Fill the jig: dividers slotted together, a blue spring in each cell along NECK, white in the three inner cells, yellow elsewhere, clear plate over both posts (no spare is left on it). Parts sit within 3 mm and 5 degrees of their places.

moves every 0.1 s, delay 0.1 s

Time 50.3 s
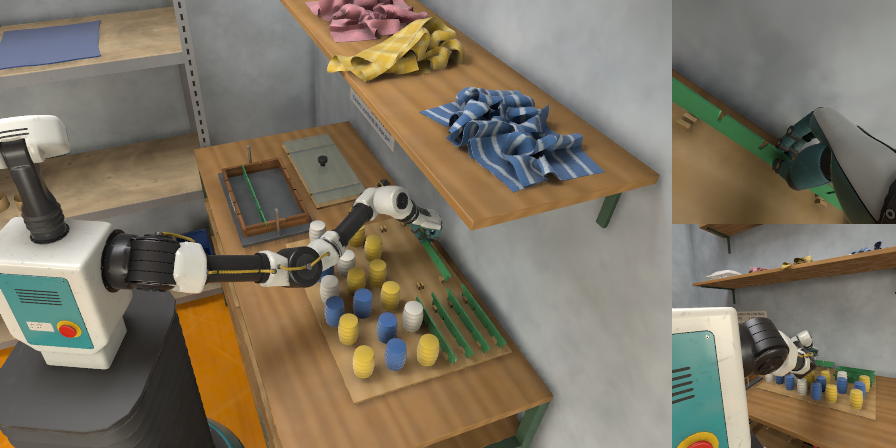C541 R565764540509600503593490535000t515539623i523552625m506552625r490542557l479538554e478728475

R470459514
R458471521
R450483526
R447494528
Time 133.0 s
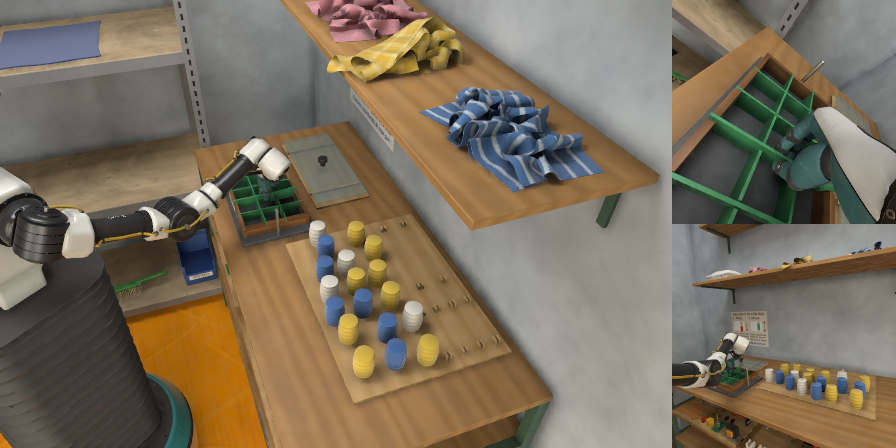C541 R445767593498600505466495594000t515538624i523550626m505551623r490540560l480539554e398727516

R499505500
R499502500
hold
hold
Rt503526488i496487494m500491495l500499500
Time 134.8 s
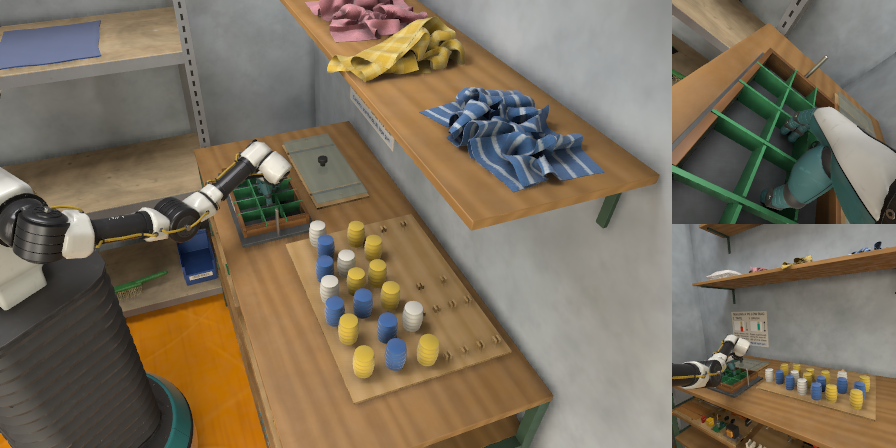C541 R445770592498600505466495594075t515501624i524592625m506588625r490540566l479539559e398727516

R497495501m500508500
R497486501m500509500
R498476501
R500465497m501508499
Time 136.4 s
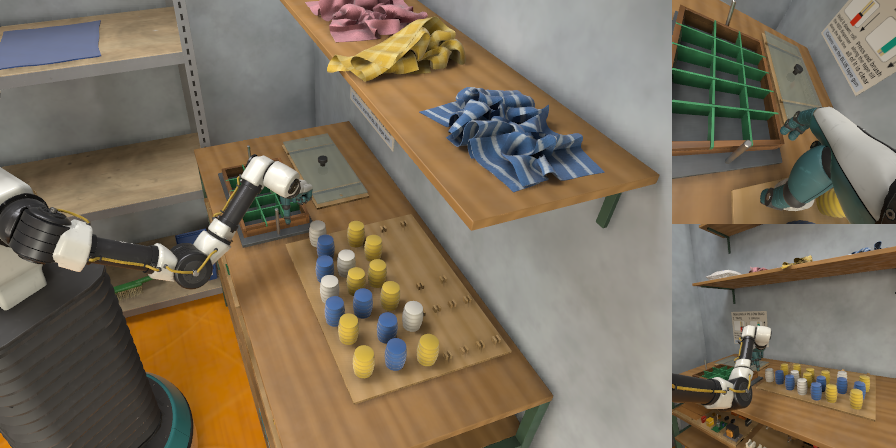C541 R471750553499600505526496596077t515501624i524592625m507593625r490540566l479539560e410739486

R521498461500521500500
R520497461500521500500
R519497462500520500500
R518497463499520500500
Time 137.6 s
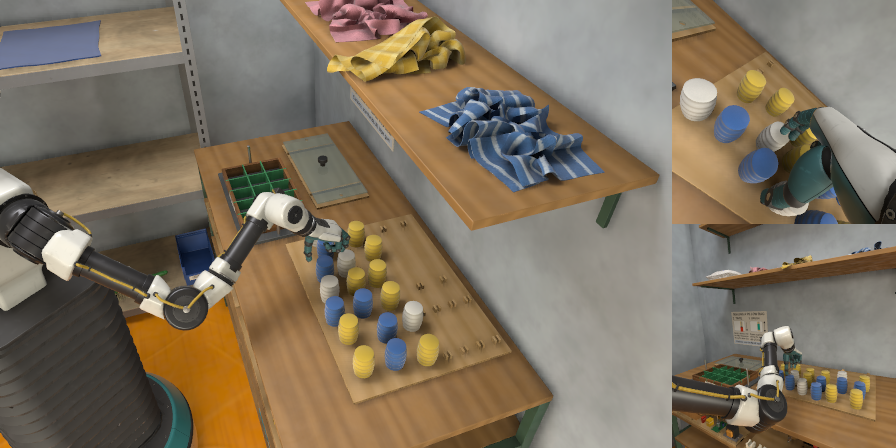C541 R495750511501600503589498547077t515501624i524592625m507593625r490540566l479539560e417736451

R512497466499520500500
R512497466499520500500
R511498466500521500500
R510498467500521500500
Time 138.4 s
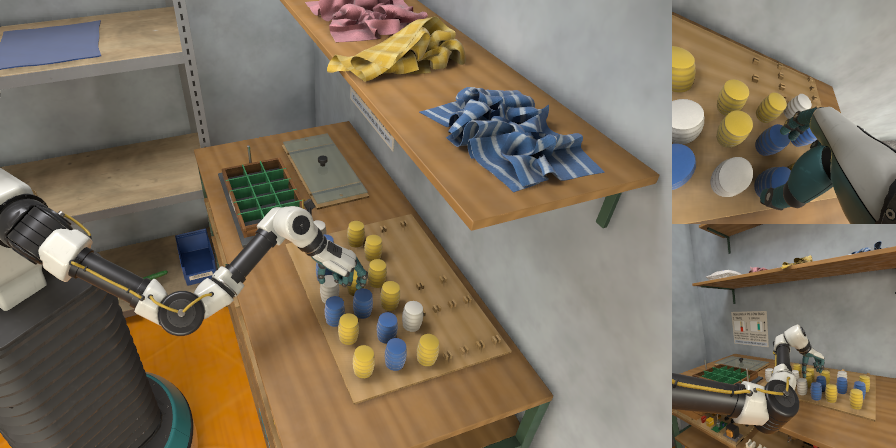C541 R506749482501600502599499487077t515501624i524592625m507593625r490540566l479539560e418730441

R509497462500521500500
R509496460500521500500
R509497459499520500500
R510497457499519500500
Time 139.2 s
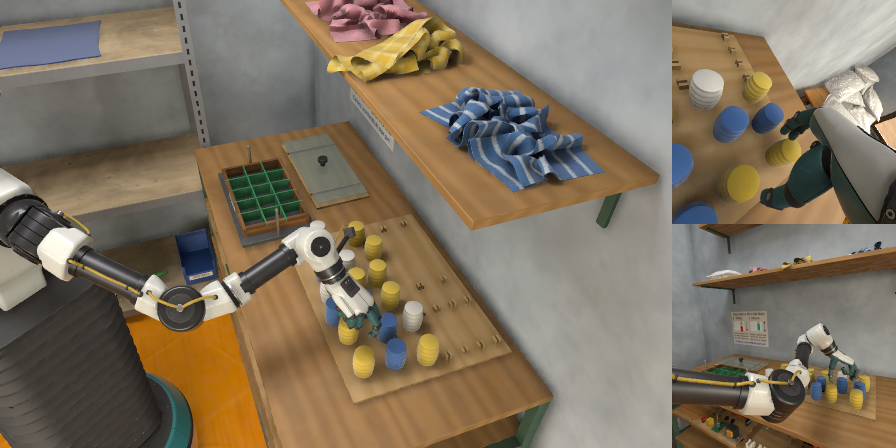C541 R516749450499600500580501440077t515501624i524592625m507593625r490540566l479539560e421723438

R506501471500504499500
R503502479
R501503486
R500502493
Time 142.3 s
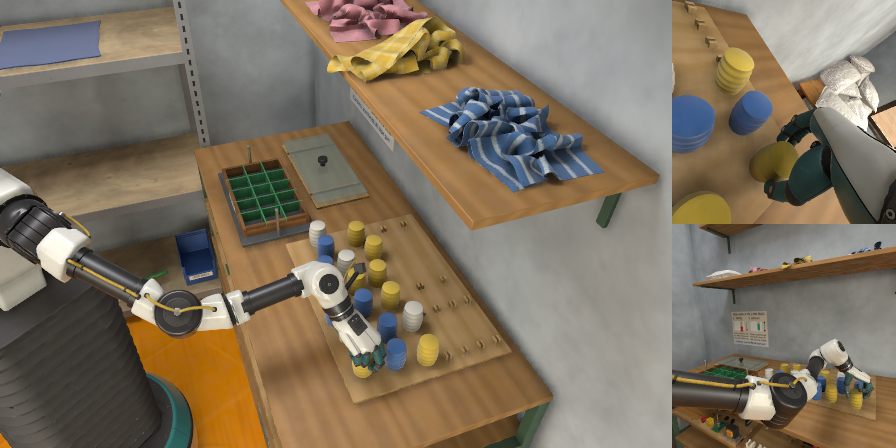C541 R519763437500600500577500436048t515512625i524576625m506573626r490540566l479539560e420724436

Rt501515498i499493499m500496498r500500497l501500497
Rt501517498i499492499m500494498
Rt501515498m500493498r500500497l501500497
R498493500t501515498i499491499r500500497l501500497
R498485500
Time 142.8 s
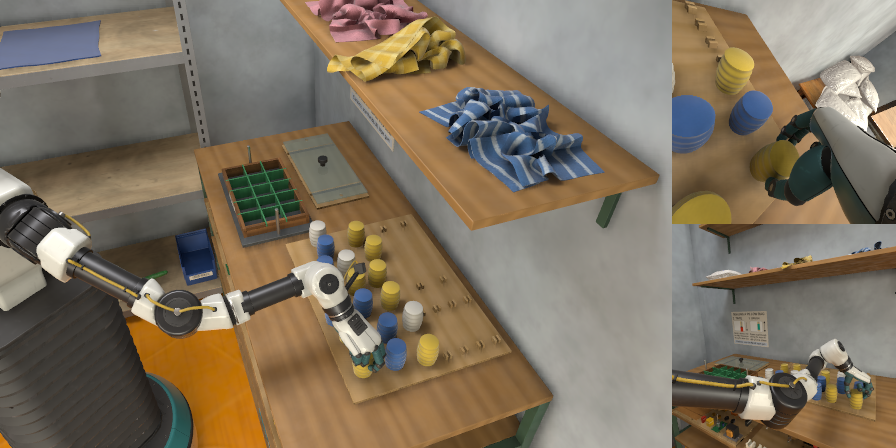C541 R519763437500600500577500436045t515515624i524575625m506573625r490540563l479539557e420724436

R498474500r500500497l500500498
R497465500r500500497l500500498
R494459507500499500500
R488457519500497500500r500501498l500501498
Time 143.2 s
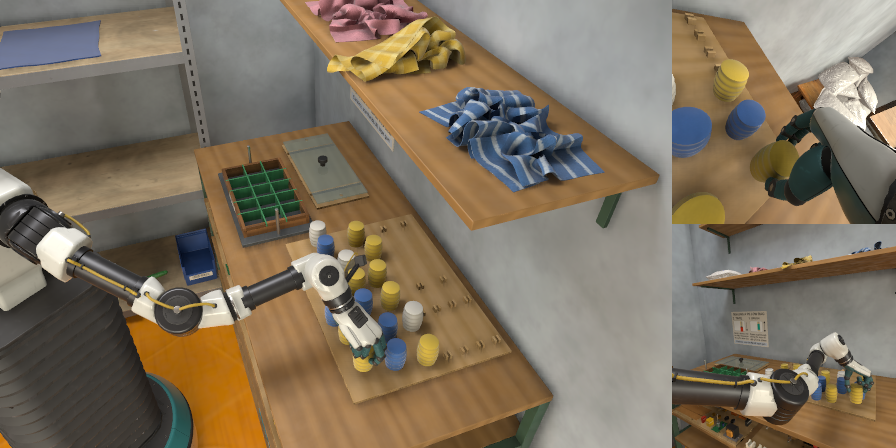C541 R519757437500600500577500436044t515515624i524574625m506573625r490540560l479539554e421721435

R482462533500494500500
R477472543500489500500
R474483549500485501500r499501499l500501499
R473491551500482501500
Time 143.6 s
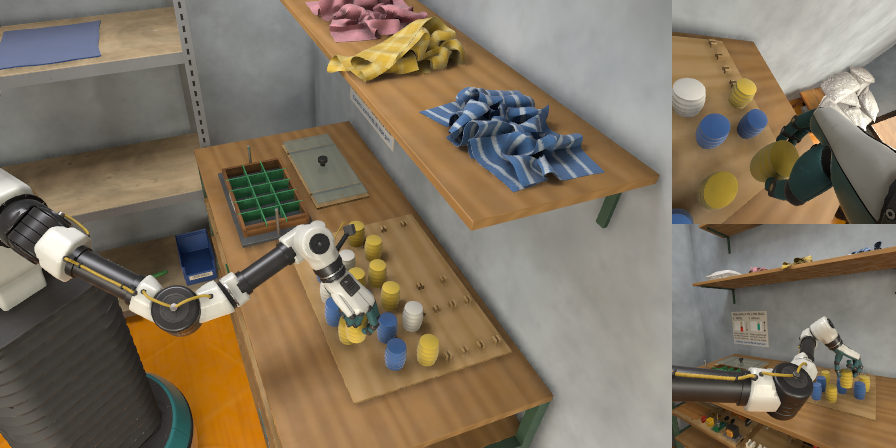C541 R515742446501600500581499441044t515515624i524574625m506573625r491541558l479540552e421717431

R473494552500481501500
R474495552501480500500r500501499l500501499
R475495551501480501500
R475495551501480501500
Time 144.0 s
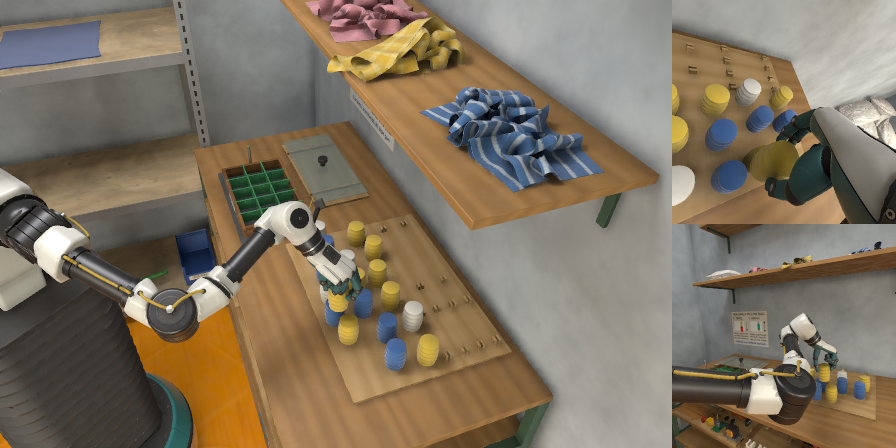C541 R505738466500600499593499462044t515515624i524574625m506573625r490541557l478541551e420717429

R475495552500480500500
R475495552500480500500
R475494551500480500500
R475494551501480500500
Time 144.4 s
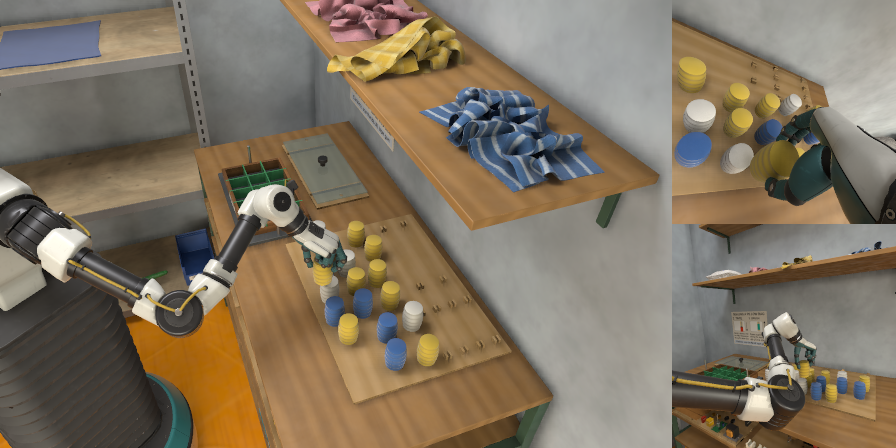C541 R493737489500600499600500492044t515515624i524574625m506573625r490542556l478542551e419727439

R474494551500480500500
R475495551500480500500
R475494551500480500500
R475494550500480501500
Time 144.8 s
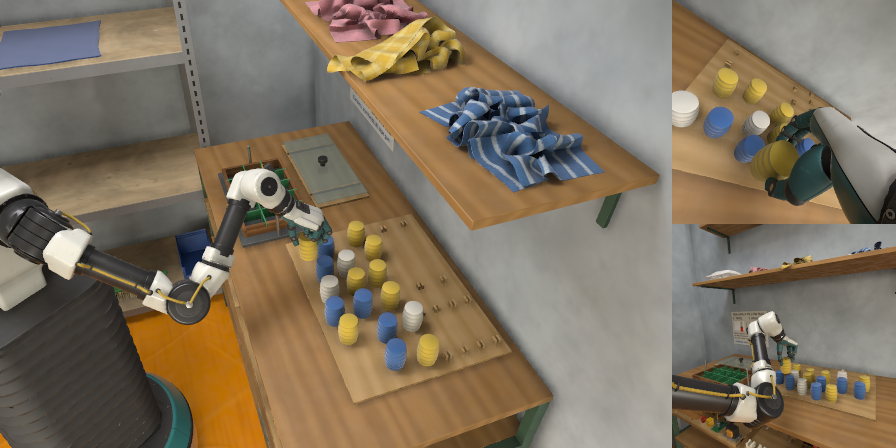C541 R483735509500600500598500520044t515515624i524574625m506573625r490542556l478542551e417737458

R475494550500480500500
R475494550501481500500
R475494550501481500500
R475494550500480500500
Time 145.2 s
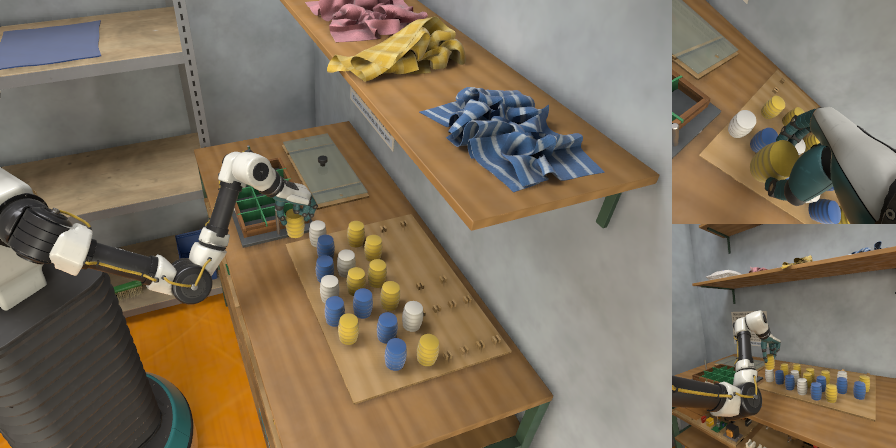C541 R474733529500600500589500546044t515515624i524574625m506573625r490542556l478542551e412741478

R475494551500480500500
R474494551500481500500
R474497551501484500500
R474501551501487500500
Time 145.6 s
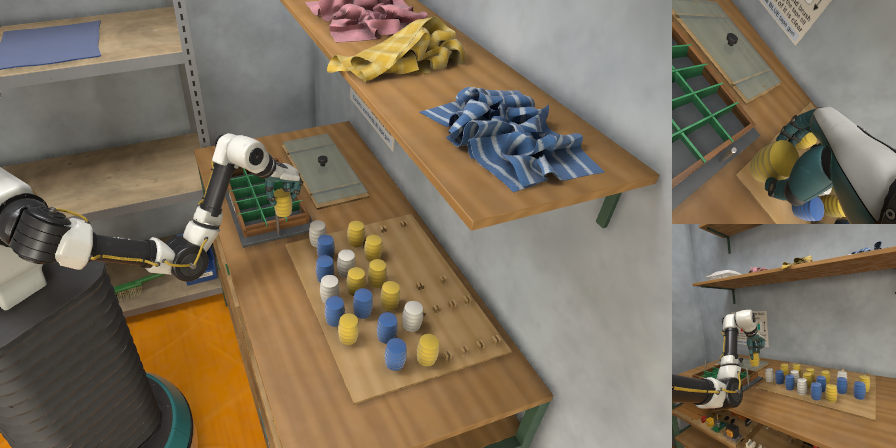C541 R464732549500600500573500568044t515515624i524574625m506573625r490542556l478542551e405740496

R477509546500491500500
R481518537
R487525524
R492526512
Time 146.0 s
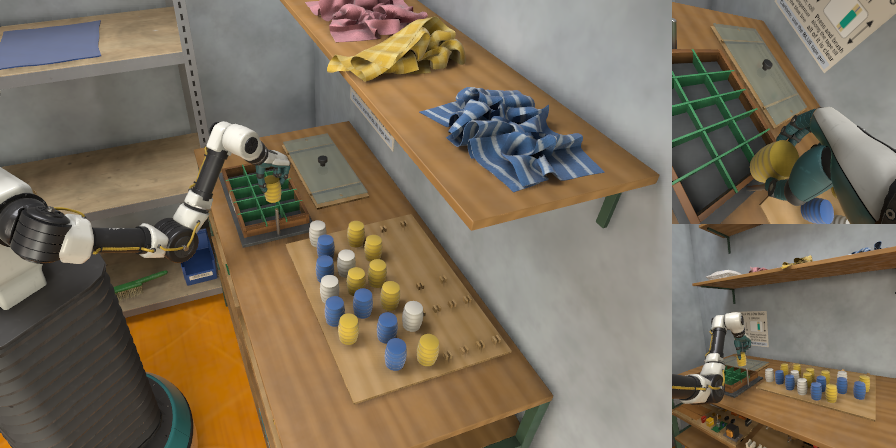C541 R455736567500600499564501577044t515515624i524574625m506573625r490542556l478542551e395739509

R496522504
R499517500
R499512499
hold
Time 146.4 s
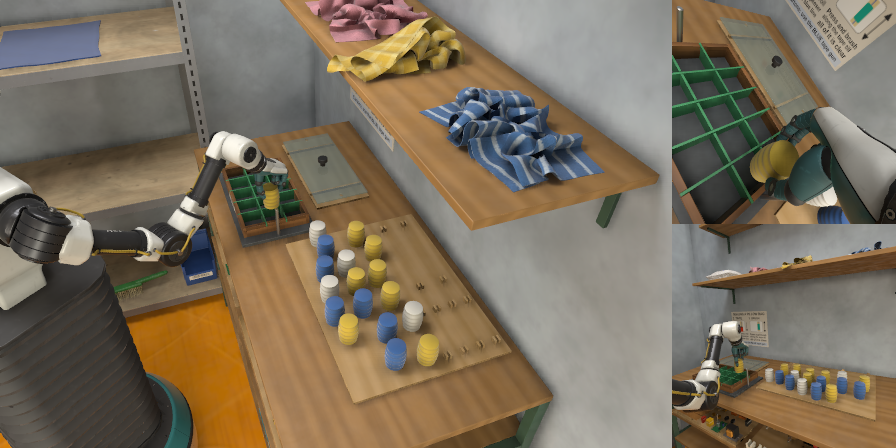C541 R453744570500600500564500577044t515515624i524574625m506573625r490542556l478542551e391743509

hold
hold
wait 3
R500498500
hold
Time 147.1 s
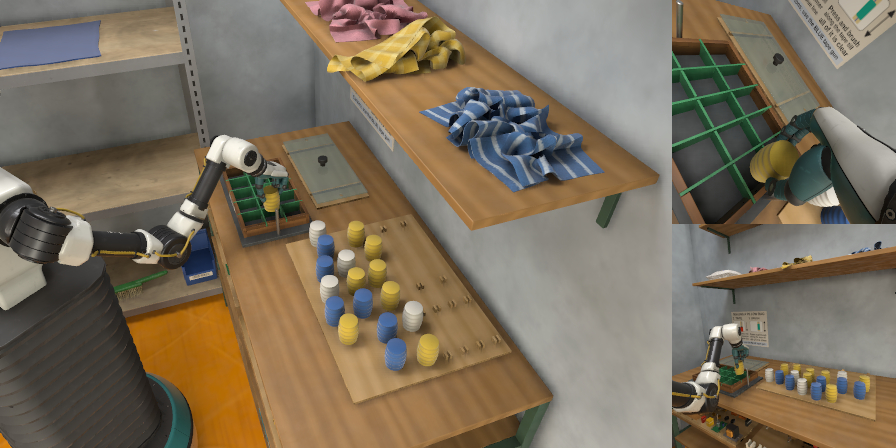C541 R453747570500600500564500577044t515515624i524574625m506573625r490542556l478542551e391744508

hold
hold
R498502499502500500500
R499507499503500501500
R499514499
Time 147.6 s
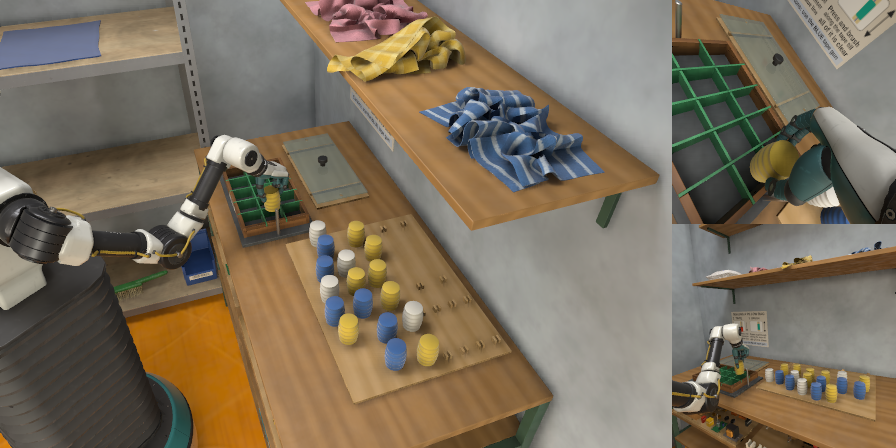C541 R453747570500600500564500577044t515515624i524574625m506573625r490542556l478542551e391744508

R499517499
R498521500
R498520500
R498516500
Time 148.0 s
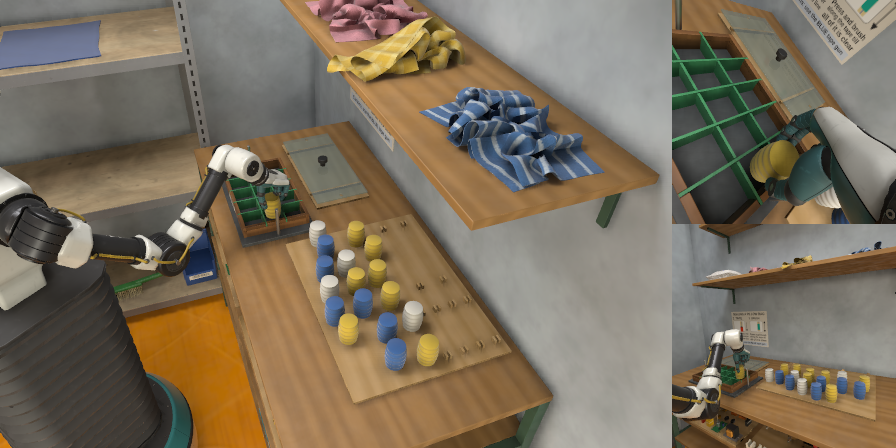C541 R454755570499600502564499577044t515515624i524574625m506573625r490542556l478542551e390748504

R499512500
R499508500
R498505500
R498502500
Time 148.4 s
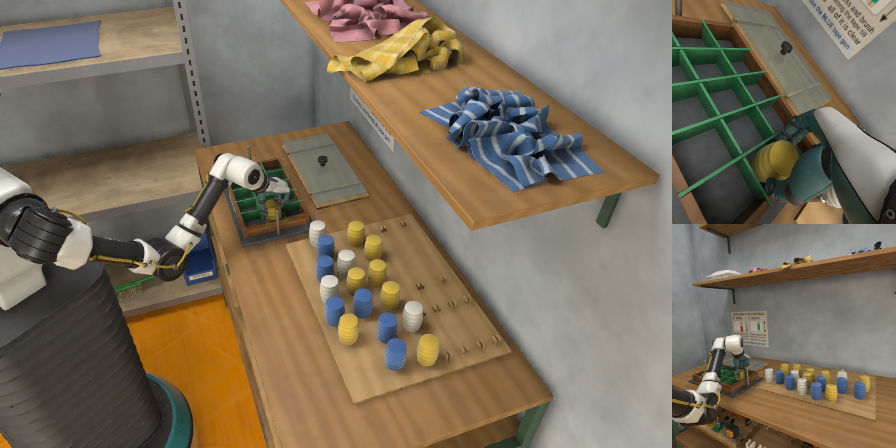C541 R454761570499600502564499577044t515515624i524574625m506573625r490542556l478542551e388750503

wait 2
Rt500508499i500496499m500497499
Rt501500500i500499500m500499500
Rt500498500i500502500m500502500
Rt500496500i500504500m500504500
Rt500490500i500513500m500513500r500499502l500499501
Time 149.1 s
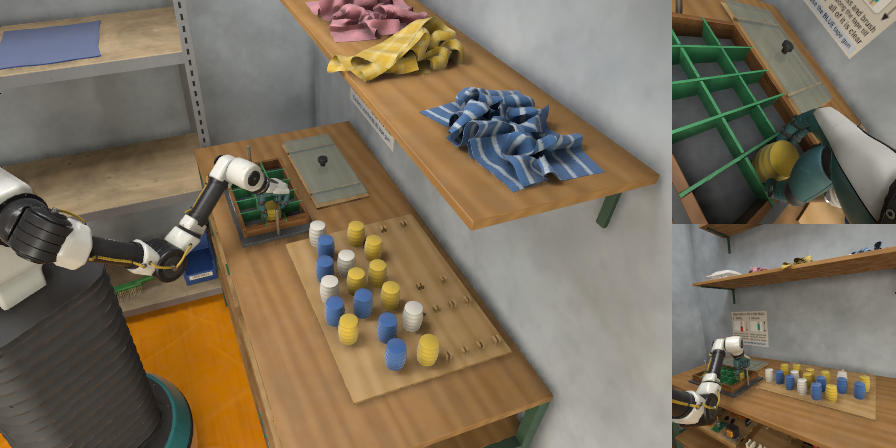C541 R453762570499600502564499577046t515513624i524575625m507574625r490542556l478542551e388751502

R499498499t500485500i500517500m500518500r500497503l501497503
Rt500491500i500513500m500514500r500499506l501498505
Rr500499504
Rr500500504l500500502
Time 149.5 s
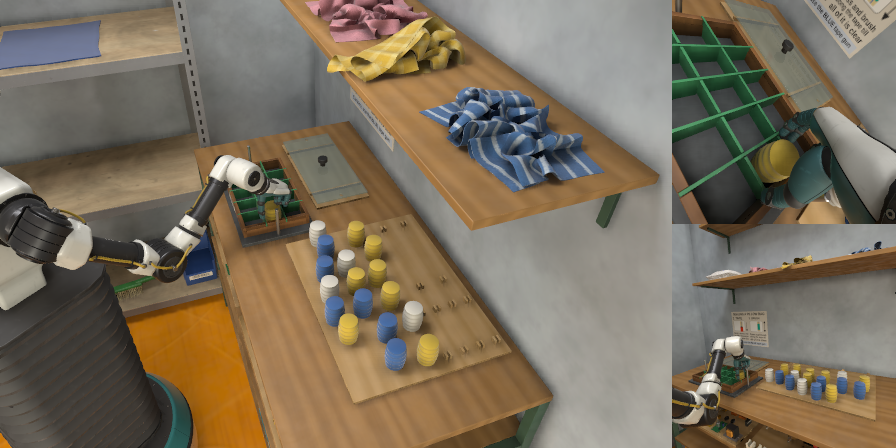C541 R454762570499600502564499577076t515500624i524591626m507591625r490540559l479539554e388751502

Rl500500503
R498493500r500500502
R499485500r500500502l500500503
R501476497r500500502
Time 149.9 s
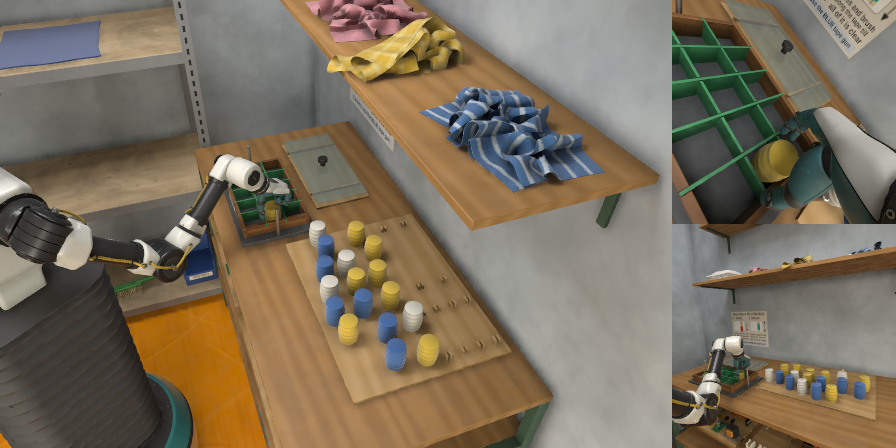C541 R453761570499600502564499577077t515501624i524592626m507592625r490540564l478539558e388751502

R504470490
R509470478
R516475464500499500500r500500501
R521483454500498500500
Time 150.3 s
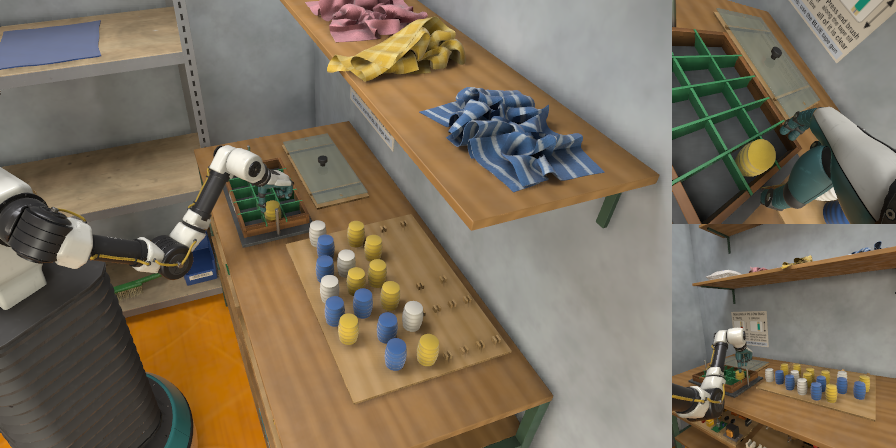C541 R456750565499600502564499577077t515501624i524592626m507592625r490540565l478539559e393748502

R524491449500497500500
R524497448500496500500
R523500449500495500500
R524500449500495500500
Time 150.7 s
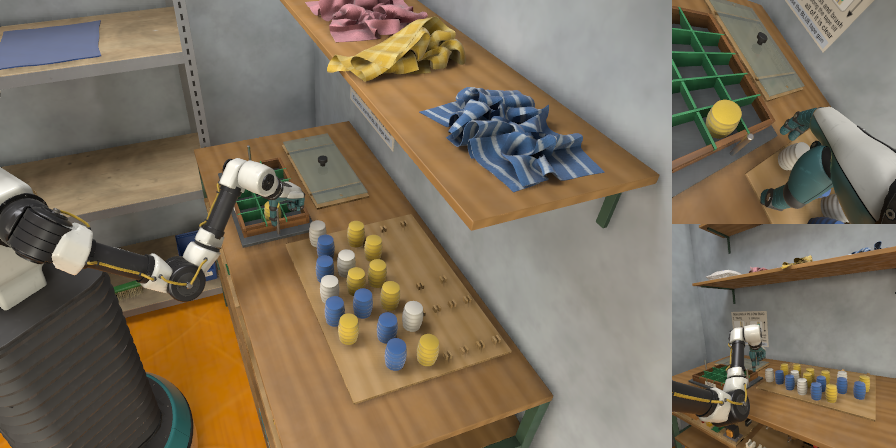C541 R467748545499600502560499580077t515501624i524592626m507592625r490540566l478539559e405747482

R524499449500496500500
R524499448499496500500
R524499448499496500500
R524500449500496500500
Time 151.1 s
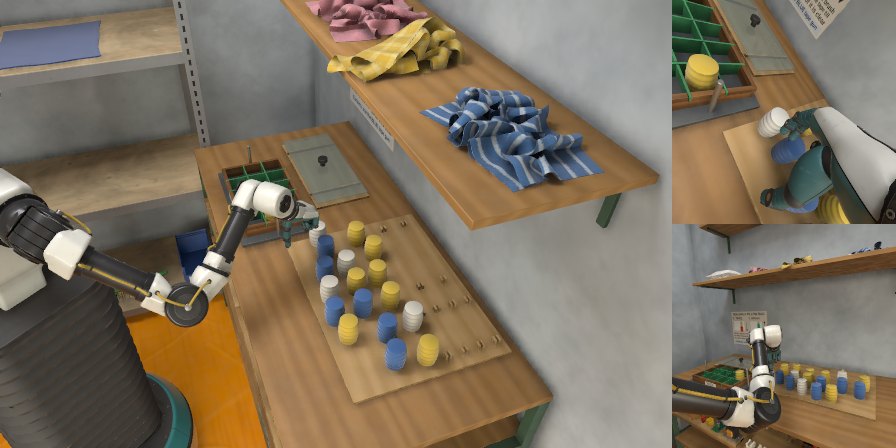C541 R477748524499600501555500583077t515501624i524592626m507592625r490540566l478539559e415739455

R524500449500496499500
R524500448500496499500
R524500449500496500500
R524499449500496500500
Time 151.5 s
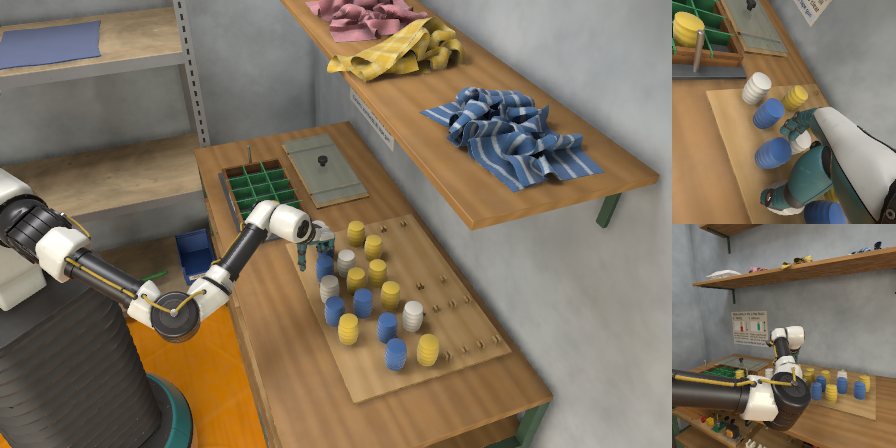C541 R488749504500600501550500586077t515501624i524592626m507592625r490540566l478539559e419722432

R524499450500496500500
R524499448500496499500
R524500448500496499500
R523499450499496499500
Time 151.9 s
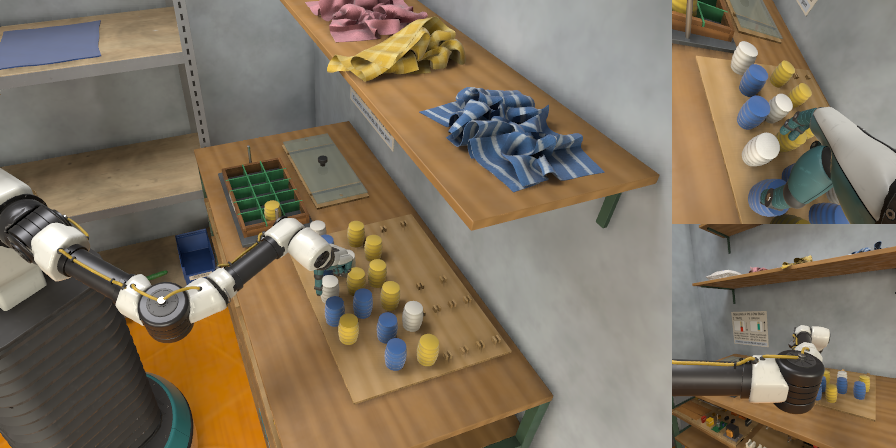C541 R497750486500600501546499589077t515501624i524592626m507592625r490540566l478539559e419707423

R519500457499497500500
R515501465499498500500
R511501472
R508500478
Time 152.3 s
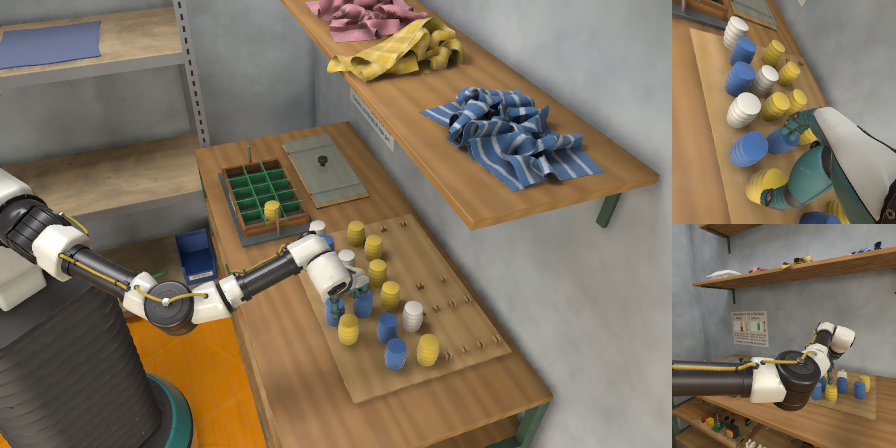C541 R508750467500600500542499591077t515501624i524592626m507592625r490540566l478539559e421709427

R505499483
R502498489500499500500
hold
R497498499
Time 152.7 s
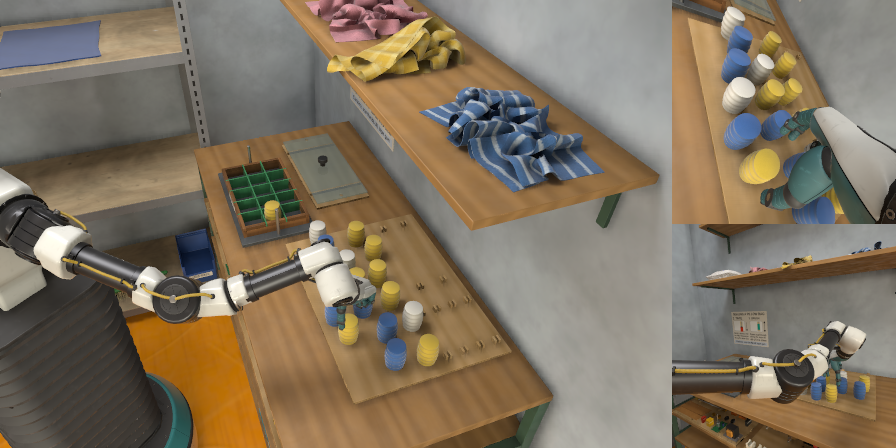C541 R511751461500600501541499591077t515501624i524592626m507592625r490540566l478539559e424710434

hold
hold
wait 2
R496498500
R495498500
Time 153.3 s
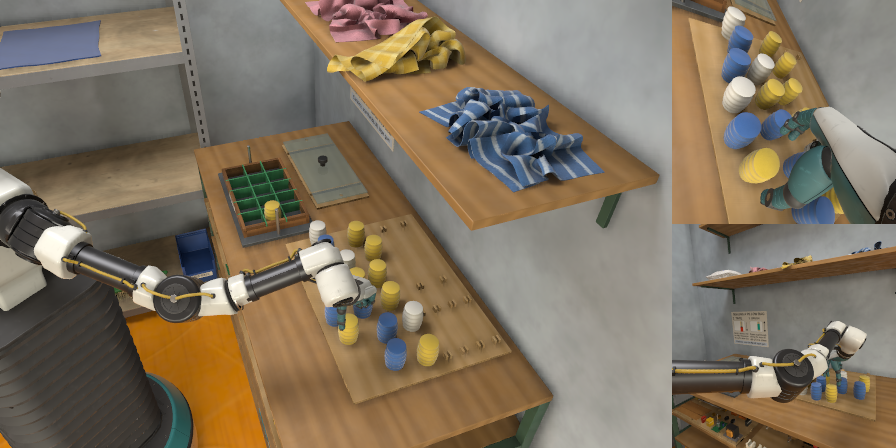C541 R511751461500600500541500591077t515501624i524592626m507592625r490540566l478539559e424710434

R495498500
hold
hold
R497509501t500505500i500496500m500495500
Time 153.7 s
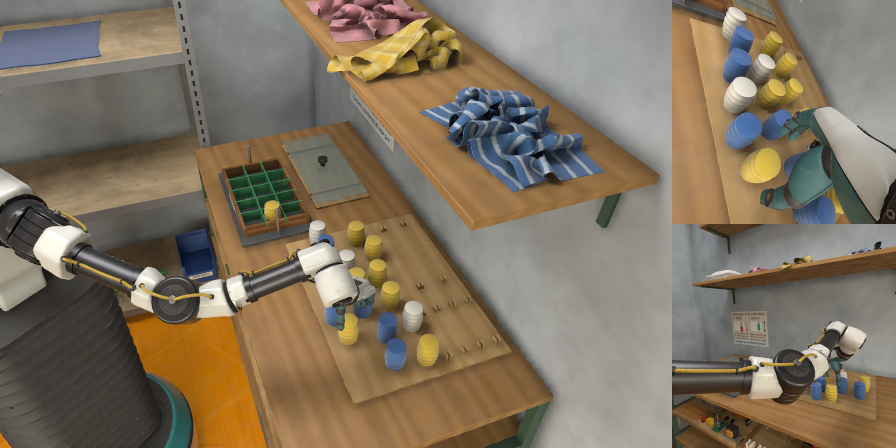C541 R511751461500600500541500591077t515501624i524592626m507592625r490540566l478539559e423710433

R498519502
R498524502t500505500i500496500m500495500
R498521501t500505500i500496500m500495500
R497515500t500505500i500496500m500495500
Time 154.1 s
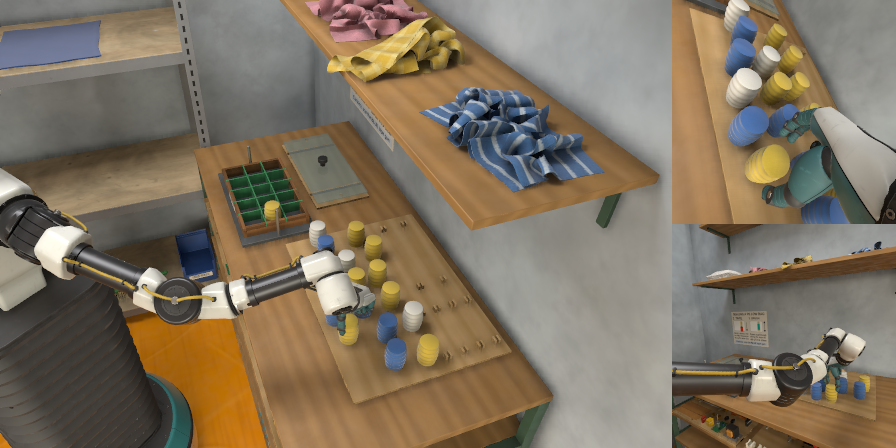C541 R511757461500600500541500591068t515505624i524589626m507588625r490540566l478539559e423712435

R497511500t500505500i500496500m500495500
R496505500t500505500i500496500m500495500
Rt500505500i500495500m500495500
Rt500504500m500495500
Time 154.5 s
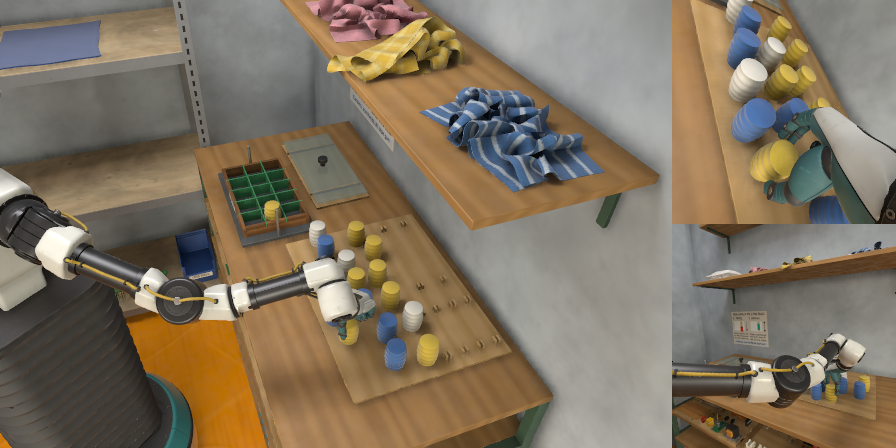C541 R511763461500600500541499591056t515512624i524583626m506581625r490540566l478539559e423714437

Rt500504500i500495500m500495500
Rt500504500i500495500m500495500
Rt500504500i500495500m500495500
Rt500499500i500494500m500500499
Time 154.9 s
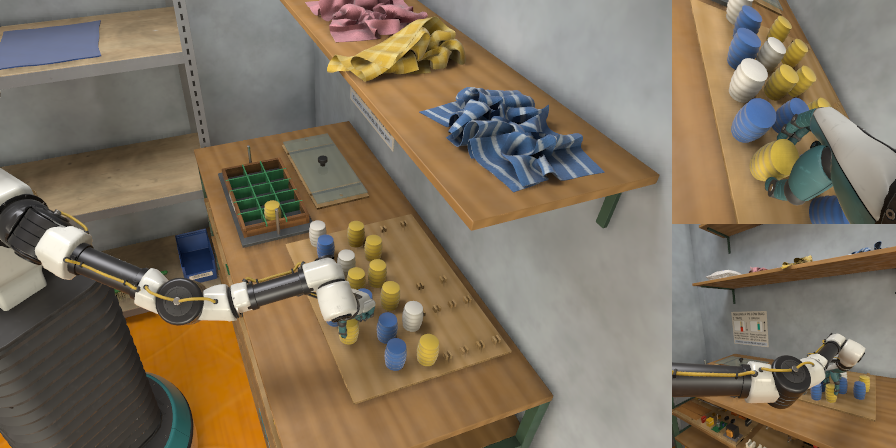C541 R511763461500600500541499591047t515515624i524577626m506576626r490540566l478539559e423714436

Rt500502500i500499500m500499500
Rt501509499i499497499m500497499r500501499l501500499
Rt501516498i499496499m500493499r500500497l501500497
Rt501516498i499494499m500493498
Rt501515498i499492499m500491498r500500497
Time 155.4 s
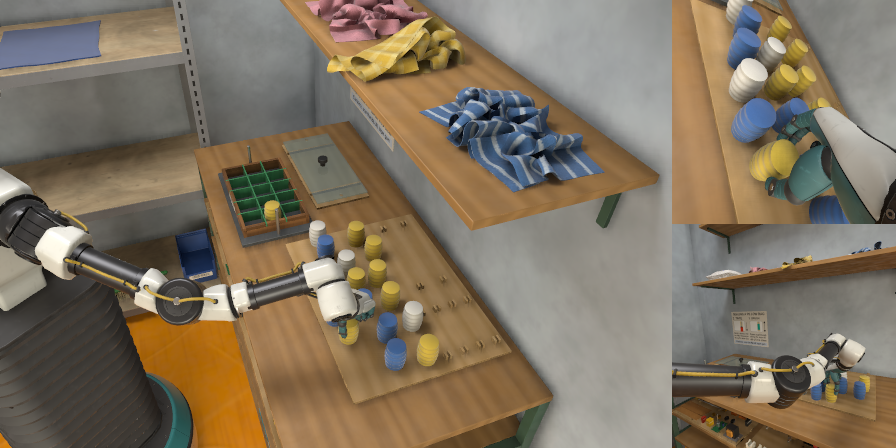C541 R511763461500600500541500591045t515516624i524576625m506575625r490540565l479539558e423714436

Rr500500497l501501498
R497493500r500500497l501501498
R497484500r500500497l500501498
R496472500
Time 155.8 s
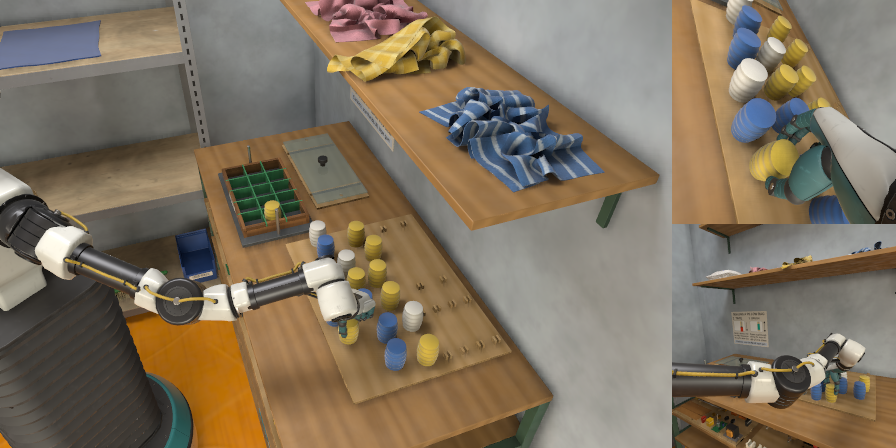C541 R511762461500600500541500591044t515516624i524576625m506575625r490540561l479540555e423714436

R496462500r500501497l500500498
R494456508
R489454521l500501498
R484462536
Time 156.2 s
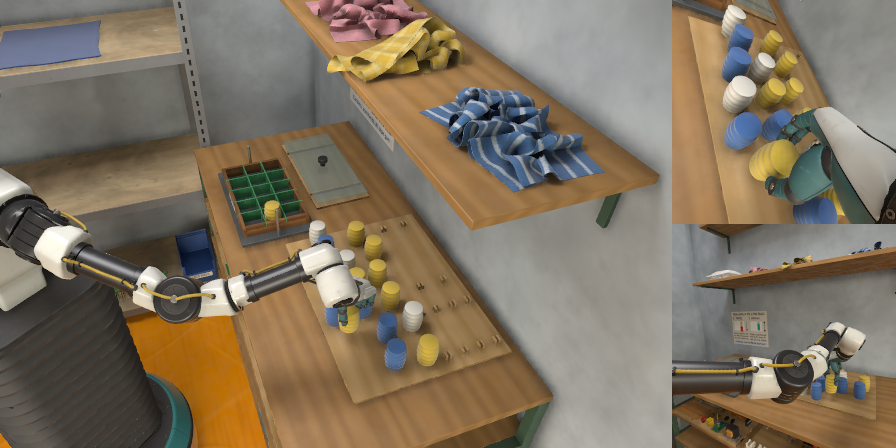C541 R511750462500600500541499591044t515516624i524576625m506574625r491540558l479540553e424710434

R480475547r499501499l500501499
R478489555
R477497557
R477500558t500515498r500501499
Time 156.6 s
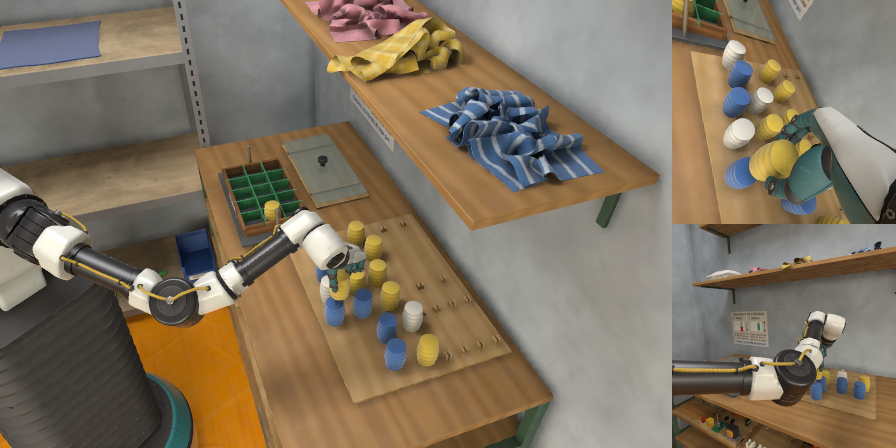C541 R504739479501600500541500591044t515516624i524576625m506574625r490541557l478541552e423710432

R477500557
R478500558500500500500
R478500558
R478500558
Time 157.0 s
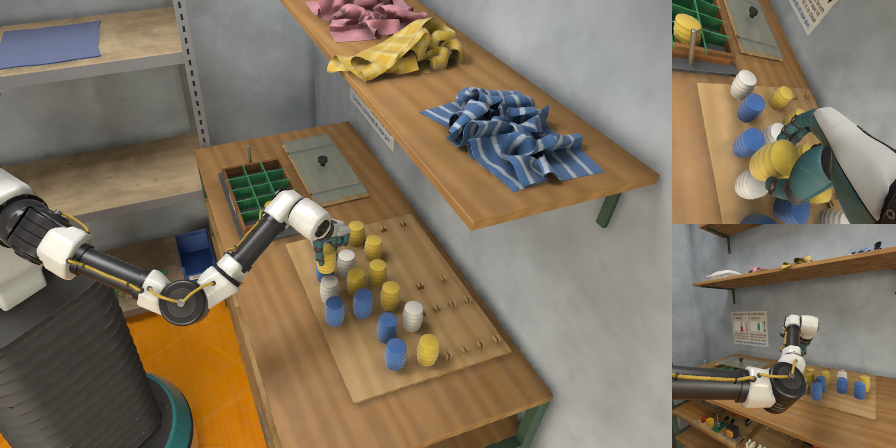C541 R495740502500600500541500591045t515516624i524576625m506574625r490542556l478541551e423721442

R478500557
R478500558
R478500558
R478501558
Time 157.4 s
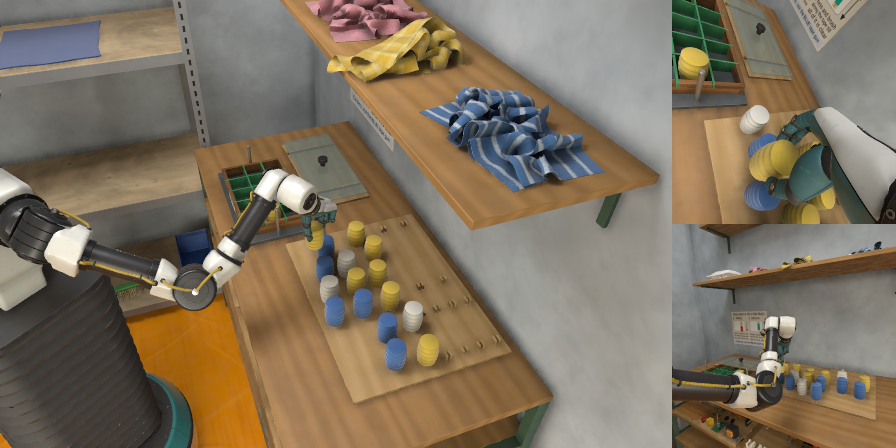C541 R488740522500600500541500591045t514516624i524576625m506574625r490542556l478541551e421730463

R478501557
R478500557
R478500556
R478500554
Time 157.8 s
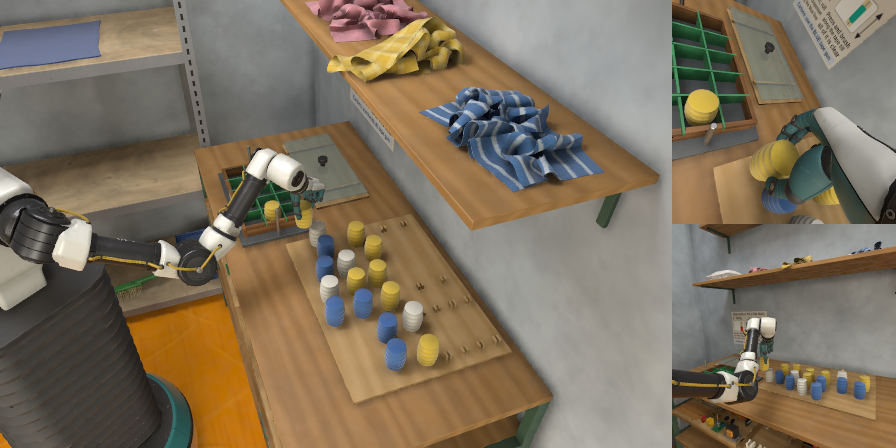C541 R479742545500600500541500591045t514516624i524576625m506574625r490542556l478541551e414734487

R480502550
R483503542
R487505533
R490507523
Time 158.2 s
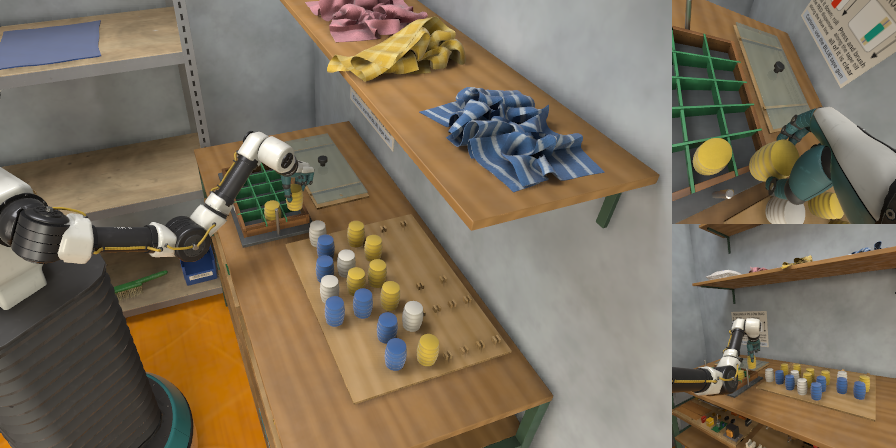C541 R471743566500600500541500591045t514516624i524576625m506574625r490542556l478541551e406731504

R493508515
R495507508
R497503504
R498500501
